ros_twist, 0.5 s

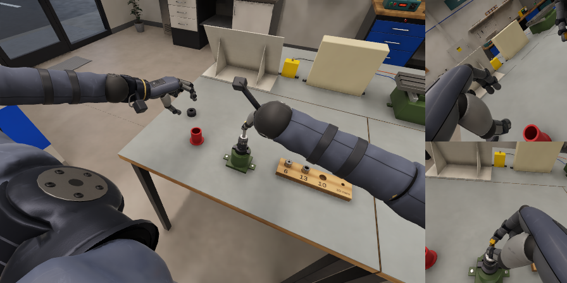R 524 245 1052, 6 53 -85, 100 -7 2, 0, tips 15 37 124, 16 57 125, 6 45 63, -10 43 56, -22 42 51. L 474 455 1063, 47 -17 -87, -84 22 -50, 53, tips 15 -13 124, 24 -80 125, 6 -81 126, -10 -40 66, -21 -39 59. Base. Camera 112 50 1453, 53 43 -73, 62 -78 0

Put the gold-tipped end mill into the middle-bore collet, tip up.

right_twist: {linear: {x: 0.000, y: 0.000, z: -0.059}, angular: {x: 0.01, y: 0.01, z: 0.00}}
right_gripper: {position: 0.000}
right_thumb: {thumb_x: 0.000, thumb_y: 0.000, thumb_z: 0.000}
right_index: {index_x: 0.000, index_y: 0.000, index_z: 0.000}
right_middle: {middle_x: 0.000, middle_y: 0.000, middle_z: 0.000}
right_ring: {ring_x: 0.000, ring_y: 0.000, ring_z: 0.000}
right_little: {little_x: 0.000, little_y: 0.000, little_z: 0.000}
left_twist: {linear: {x: 0.000, y: 0.000, z: 0.000}, angular: {x: 0.00, y: 0.00, z: 0.00}}
left_gripper: {position: 0.053}
left_thumb: {thumb_x: 0.000, thumb_y: 0.000, thumb_z: 0.000}
left_index: {index_x: 0.000, index_y: 0.000, index_z: 0.000}
left_middle: {middle_x: 0.000, middle_y: 0.000, middle_z: 0.000}
left_ring: {ring_x: 0.000, ring_y: 0.000, ring_z: 0.000}
left_little: {little_x: 0.000, little_y: 0.000, little_z: 0.000}
cmd_vel: {linear: {x: 0.000, y: 0.000}, angular: {z: 0.000}}
